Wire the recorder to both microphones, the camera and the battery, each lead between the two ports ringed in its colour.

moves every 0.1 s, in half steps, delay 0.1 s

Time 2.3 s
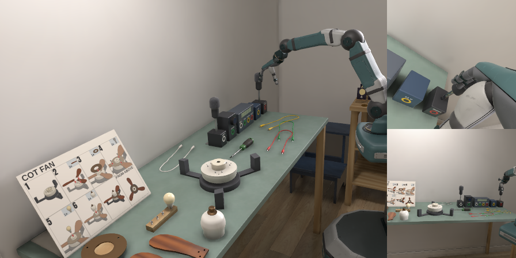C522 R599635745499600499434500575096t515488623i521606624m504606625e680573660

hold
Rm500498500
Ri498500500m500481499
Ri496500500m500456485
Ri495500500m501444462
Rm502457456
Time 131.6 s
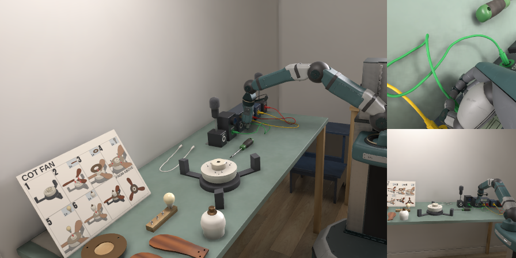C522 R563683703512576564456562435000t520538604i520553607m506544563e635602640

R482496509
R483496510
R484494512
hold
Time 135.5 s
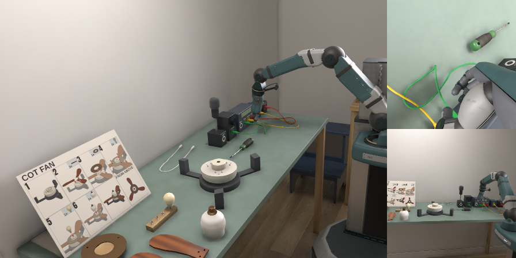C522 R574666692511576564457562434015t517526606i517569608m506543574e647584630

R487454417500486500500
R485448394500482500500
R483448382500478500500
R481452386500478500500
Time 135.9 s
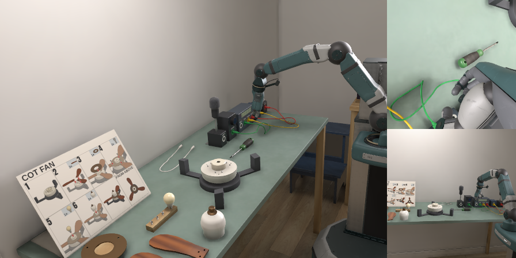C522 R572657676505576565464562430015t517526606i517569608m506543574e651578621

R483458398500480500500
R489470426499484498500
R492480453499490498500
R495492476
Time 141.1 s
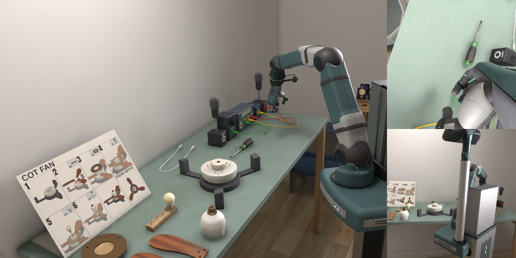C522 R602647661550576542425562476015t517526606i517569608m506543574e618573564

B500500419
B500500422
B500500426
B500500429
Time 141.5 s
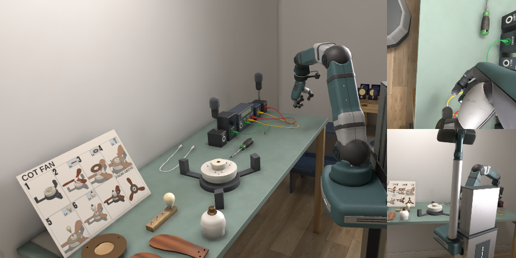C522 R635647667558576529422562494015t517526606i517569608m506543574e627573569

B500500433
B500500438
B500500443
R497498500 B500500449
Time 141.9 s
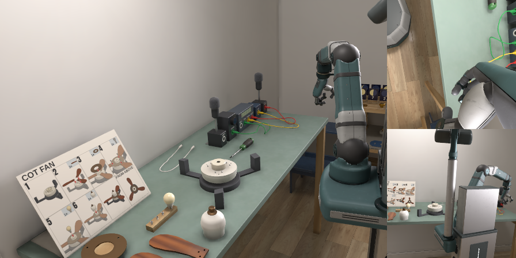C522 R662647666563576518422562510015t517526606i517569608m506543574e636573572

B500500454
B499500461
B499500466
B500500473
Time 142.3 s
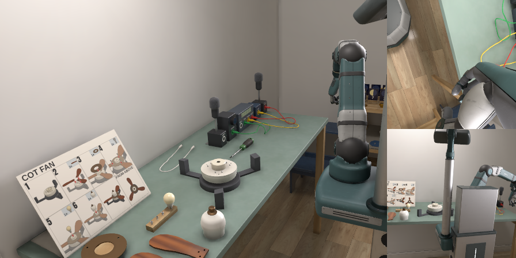C522 R680647663565576509424562520015t517526606i517569608m506543574e642573572

B501500480
B500500488
R498500501 B500500495
hold
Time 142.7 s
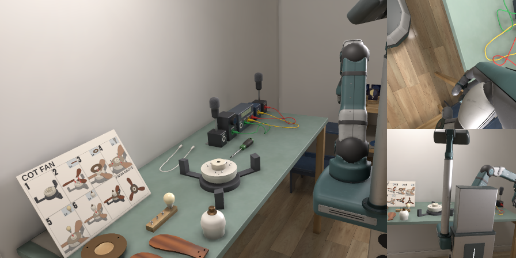C522 R687647661565576506425562524015t517526606i517569608m506543574e645573572

hold
hold
hold
R488500494
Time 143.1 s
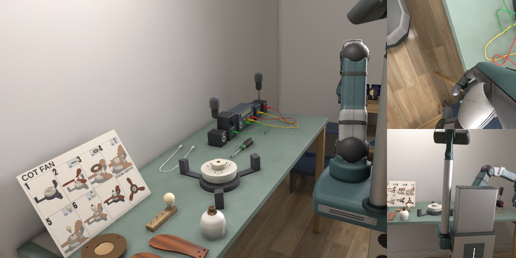C522 R687647661565576506425562524015t517526606i517569608m506543574e645573572

R474500485503500500500
R448498471504500499500
R427496460506498501500
R405498451508496501500
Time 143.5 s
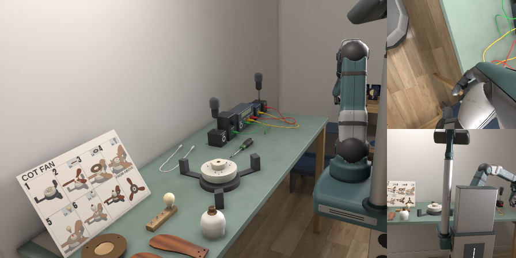C522 R679646657565576508425561525015t517526606i517569608m506543574e642571568

R392498447510496503500
R385498447508494504500
R383500451508492504500
R379502453508490504500
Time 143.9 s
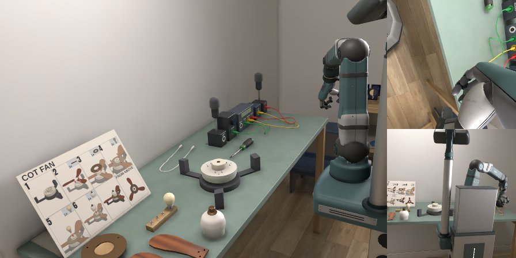C522 R657646646563576516423558526015t517526606i517569608m506543574e635565551

R378500455508488507500
R376500459508486507500
R375502461508484507500
R375502464507484510500
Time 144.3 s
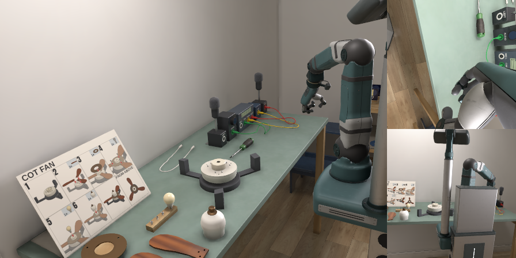C522 R632646637558577527419554522015t517526606i517569608m506543574e632564537

R371504465507484510500
R370504468506482511500
R370504471506482511500
R369506473505484514500
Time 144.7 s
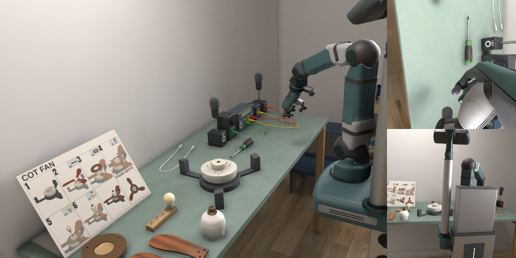C522 R607647631549579537413547514015t517526606i517569608m506543574e633564531

R368508475505484514500
R369508479504486515500
R368508482504488515500
R369510486502490516500
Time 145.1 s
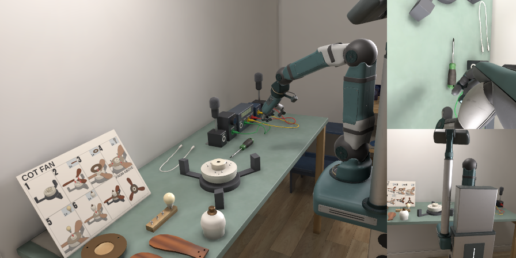C522 R581649627537581545408539507015t517526606i517569608m506543574e633564534

R369510489501492514500
R368512495501494514500
R369514499499496516500
R370516503500498517500
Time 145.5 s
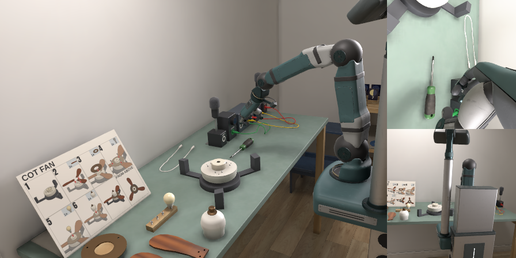C522 R554651626527584547404529502015t517526606i517569608m506543574e625564543

R372518509500500517500
R375520517499502516500
R377524523498504517500
R377526530498506517500
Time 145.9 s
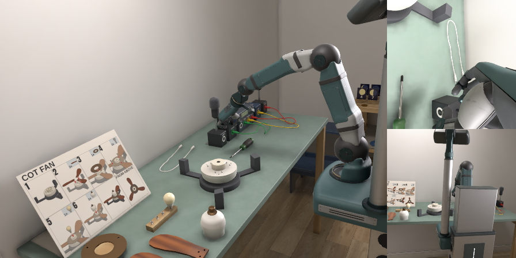C522 R528655630518587546402519503015t517526606i517569608m506543574e611568554

R381528538496508515500
R385532550496510515500
R391538558496510515500
R402546569498512514500
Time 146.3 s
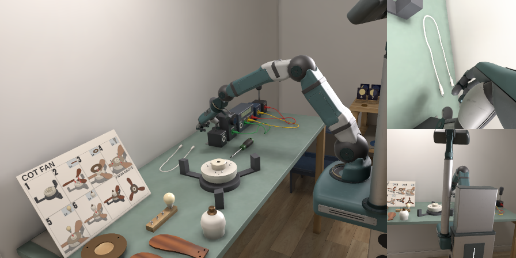C522 R504661639512590542401509509015t517526606i517569608m506543574e594578565

R415552577500512513500
R438558577500512510500
R461560567500510507500
R481550544
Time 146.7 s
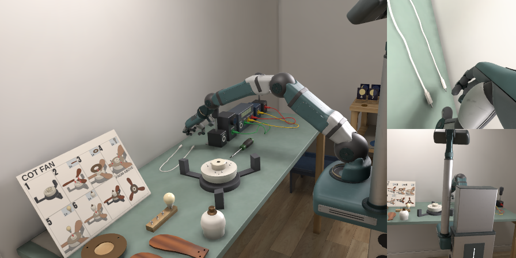C522 R488673654509591540401502517015t517526606i517569608m506543574e580596577

R493536523
R499518508501502502500
hold
hold
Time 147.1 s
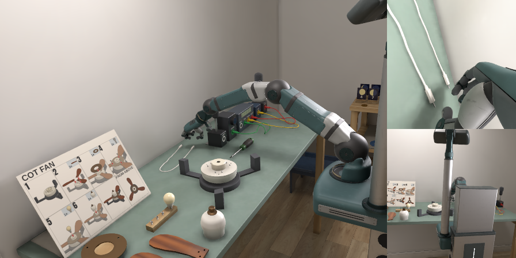C522 R486679658508591540402500519015t517526606i517569608m506543574e576603582

R500502500
R497502500
R490506497500498500500
R482512493
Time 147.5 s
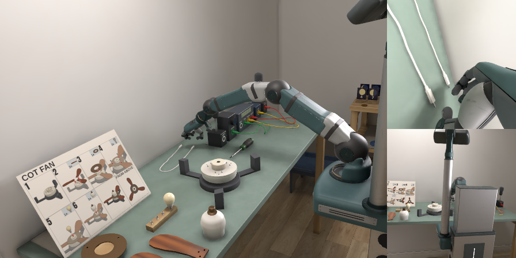C522 R486679658508591540402500519015t517526606i517569608m506543574e576603582

R478528491500496500500
R478542491
R486544495
R493536498
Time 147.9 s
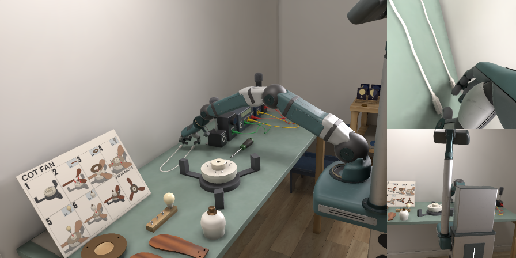C522 R481686656507591540401500517015t517526606i517569608m506543574e573608582

R499526498
R499520498
R500512500
hold
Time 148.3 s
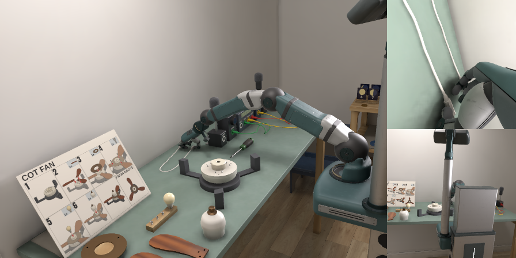C522 R481691656507591540401500517015t517526606i517568607m506543574e572611583

hold
R502502499t500505500i500496500
R504502499
R506502498i500495500
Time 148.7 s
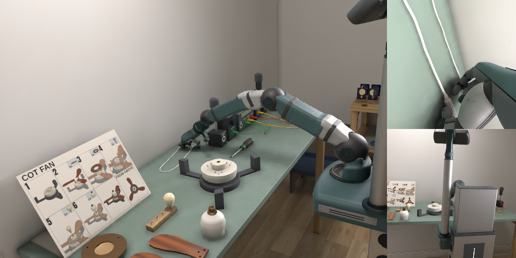C522 R481691656507591540401500517013t517528606i517567607m506543574e572611583

R507502500i500496501
R507502500i500496501
R507502500t500497500i500500501
Rt501502499i501496499m500500499
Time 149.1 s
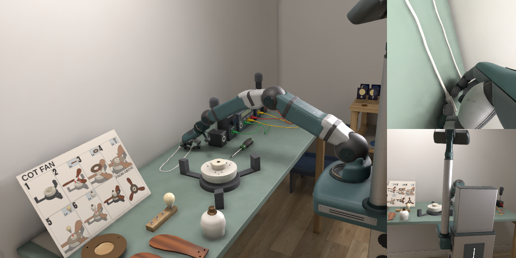C522 R482691656507591540401500517007t517531606i518563608m506543574e572610583

Rt501509496i502490495m500500497
R503504500t501511495i502488494
Rt501513494i502488494m500500497
R501498502m500500497
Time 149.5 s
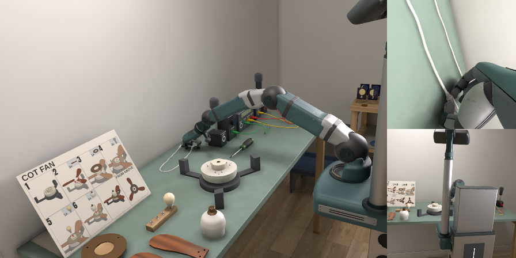C522 R483691656507591540401500517001t518534604i519558605m506543571e573609583

R500494503t501511495i502491496m500500497
R501488502t501510495m500500497
R500478500t500506497i501494498m500500497
R500472500t500504497i500495498m500500497
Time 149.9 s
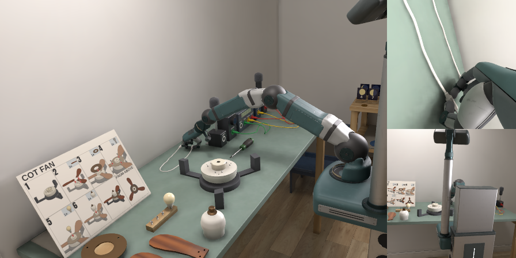C522 R483690656507591540401500517000t518536605i520558606m506544568e573609582

R500468500m500500497
R500466500t501507497i501493498m500500497
R500466500
R500472500
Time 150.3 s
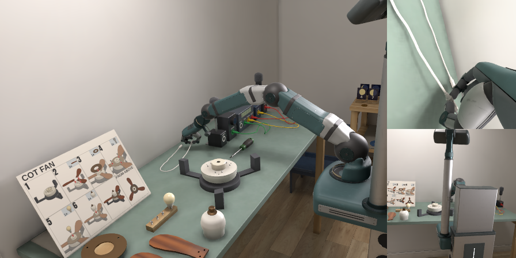C522 R483683656507591540401500517001t518535606i519557607m506544564e574606582

R500484500i501493497m500501499
hold
hold
hold
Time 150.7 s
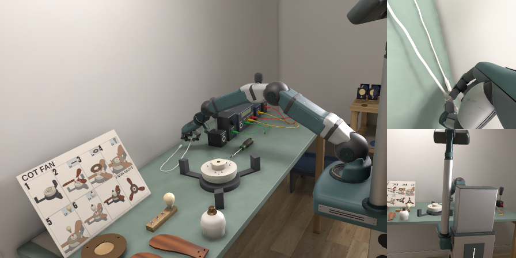C522 R483680656507591540401500517001t518535606i519557607m506544563e575605581

hold
R506492491502498499500
R513486478503496498500
R527474459504490495500
R542468446506486491500
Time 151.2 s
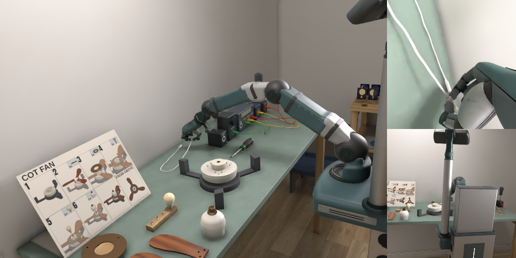C522 R484678654507591541401501515001t518535606i519557607m506545563e576602580

R557466439509480486500t501510495i502492496
R568468441511476482500t501512494i502490495
R576472448514472479500t501513493i502489493
R580478457513472478500t501515492i501487492
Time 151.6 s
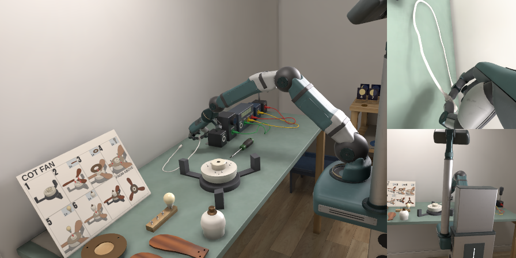C522 R495672642509587548400509502000t518535606i520557608m506545563e585587571

R583482467513470475500t502516491i501486490
R584486479515470474500i500485490
R586490490515470474500t504516491i502484489
R586492500515472474500t503515491
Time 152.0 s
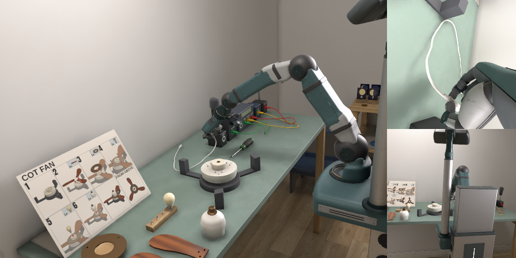C522 R513667635511579560405526482000t517537606i518557608m506545563e596577563

R582496513512472473500
R583498523512472473500
R580502532512474473500
R579502541511476474500
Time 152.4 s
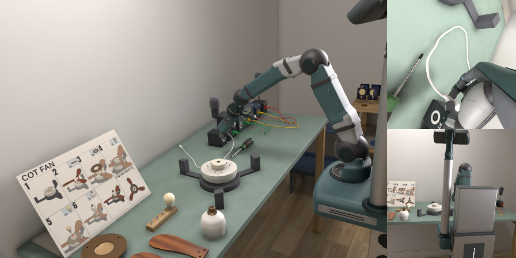C522 R530666636511570570418546467000t517537606i519556608m506545563e604572560

R576506548509478476500
R571506554507480477500
R567508562506480478500
R565512569506480478500
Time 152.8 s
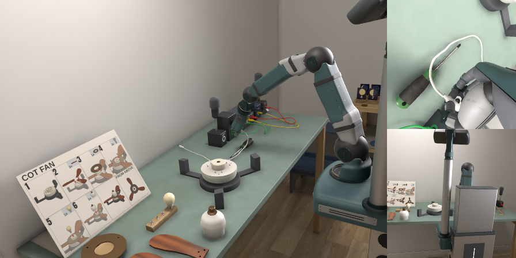C522 R545666646510563577434562457000t517537606i519556608m506545563e608571562

R561516574504482479500t503513492i503486490m500501500
R555516579504484482500t503512494i502488492
R548520584502484483500t503513493i503486491
R544524587502484483500t502512494i503488492
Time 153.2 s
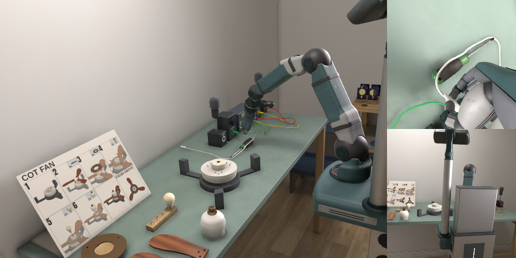C522 R557669661508559580450572451000t518536606i519556608m506545563e609574570

R534530592502486486500t501508496i502491494m500500499
R525534589502486489500t500506497i502493495
R510536576501488492500t500507496
R499534558501492494500t500509495i502491494
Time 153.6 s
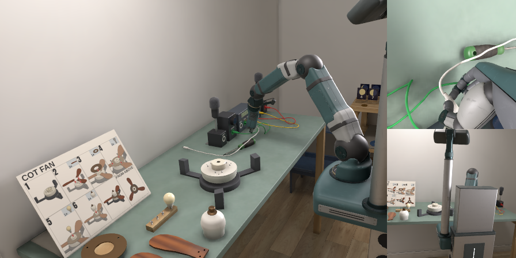C522 R564675680505558581464577447000t520536606i519556607m506545562e606583583

R493528538500496497500t499510495i501491496
R491522522t499508496i500493497
R492510509m500500501
Ri501492496
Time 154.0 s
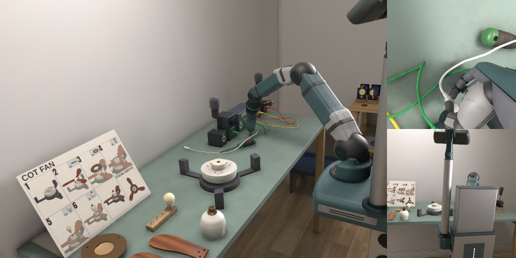C522 R563682689503558581468578445000t519536606i519557608m506545562e604591591

hold
R500500500
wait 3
R500500500500498500500
hold
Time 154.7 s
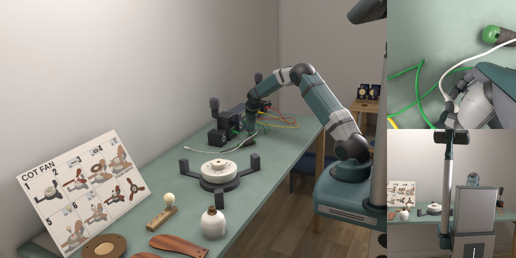C522 R563682689503558581468578446000t518536606i518557608m506545563e603591592

R500498500493502498500
R500498500486506495500
R495500504485506494500
R490502507486504495500
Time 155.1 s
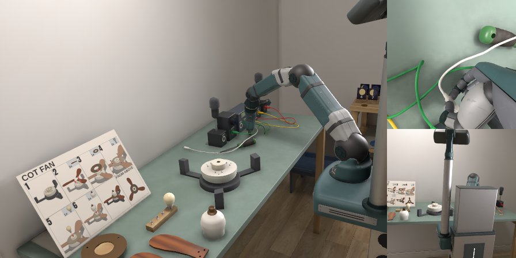C522 R563682689506563577469575442000t518536606i518557608m506545563e603593593

R492500506492502496500
R497500502
hold
hold
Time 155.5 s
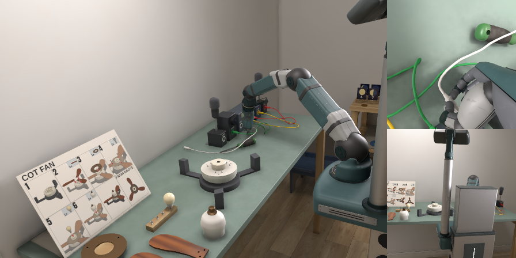C522 R561682690509567574470573438000t518536606i518557608m506545563e601597596

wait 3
R498504507
R494508515
R487508520
R483504518500498500500
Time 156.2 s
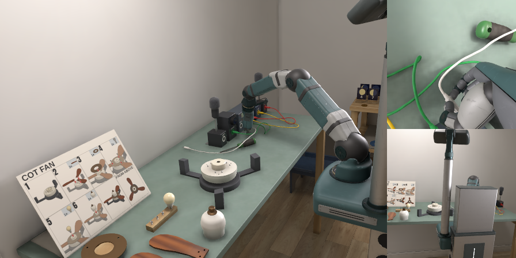C522 R561683691509567574470573438000t518536606i518557608m506545563e600598597

R484502512
R489500508
R494500505
hold
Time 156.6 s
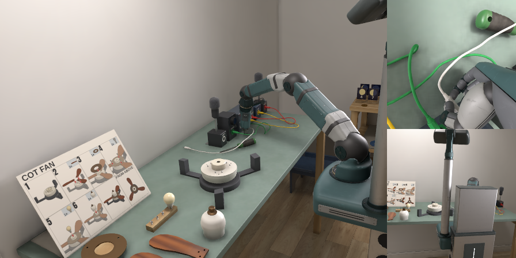C522 R558684694508567574470572438000t518536606i518557608m506545563e598602599

Rt501509495
Rt500511494i502490494
Ri502489494
R496496498
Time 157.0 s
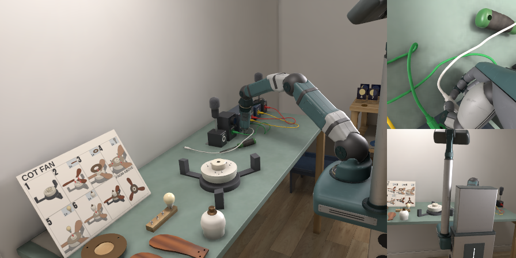C522 R558684694508567574470573438000t519536606i518557608m506545563e598603599

R495494496500498500500i502490495
R492492496t500510495i502491495
R492494496t500509496i502492496
R493496498t500508496
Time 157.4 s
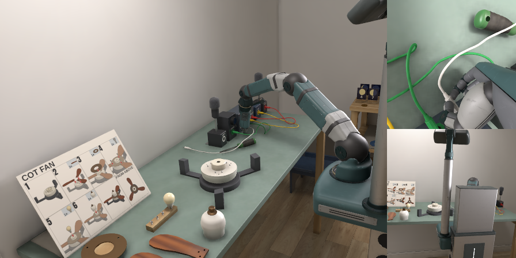C522 R557683694507567574471573438000t519536606i519556608m506545563e598602599

Ri501493496
Rt499507496
hold
Ri501494497
